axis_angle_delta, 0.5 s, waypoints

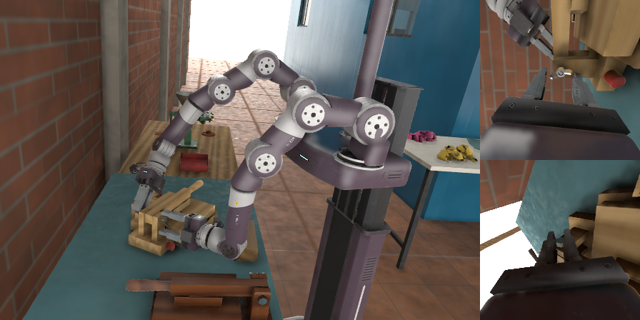R 596 -122 111, 41 57 -71, -47 -54 -70, 17. L 525 -35 105, 75 -67 -1, 12 15 -98, 50. Base. Camera 676 906 683, -34 -87 -35, -94 32 10

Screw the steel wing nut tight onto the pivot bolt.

right position: 0.0 0.0 0.0; rotation: 0.92 0.38 -0.13 0.1; gripper: 0.0
left position: -0.3 -0.2 -0.8; rotation: -0.75 0.66 0.01 59.9
base: 0.0 0.0 0.0
